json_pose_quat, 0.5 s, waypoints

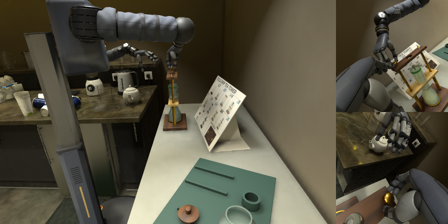R 512 115 1185, 0 -1 -100, -8 100 -1, 31, tips 15 24 124, 24 70 125, 6 70 125, -10 40 66, -22 39 60. L 405 256 1191, 20 -52 -83, -53 65 -54, 96, tips 15 12 123, 21 -106 124, 4 -106 125, -13 -107 122, -28 -104 102. Camera 27 -992 1383, 34 86 -37, 92 -39 -7
{"right": {"position": [0.512, 0.115, 1.185], "rotation": [0.001, 0.042, -0.999, 0.003], "gripper": 0.031, "thumb": [0.015, 0.024, 0.124], "index": [0.024, 0.070, 0.125], "middle": [0.006, 0.070, 0.125], "ring": [-0.010, 0.040, 0.066], "little": [-0.022, 0.039, 0.060]}, "left": {"position": [0.405, 0.256, 1.191], "rotation": [0.016, -0.299, 0.908, -0.293], "gripper": 0.096, "thumb": [0.015, 0.012, 0.123], "index": [0.021, -0.106, 0.124], "middle": [0.004, -0.106, 0.125], "ring": [-0.013, -0.107, 0.122], "little": [-0.028, -0.104, 0.102]}}

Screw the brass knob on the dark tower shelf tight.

{"right": {"position": [0.510, 0.116, 1.184], "rotation": [0.002, 0.410, -0.912, 0.001], "gripper": 0.007, "thumb": [0.015, 0.031, 0.124], "index": [0.024, 0.060, 0.126], "middle": [0.007, 0.062, 0.125], "ring": [-0.010, 0.040, 0.065], "little": [-0.021, 0.039, 0.059]}, "left": {"rotation": [0.015, -0.299, 0.908, -0.293]}}
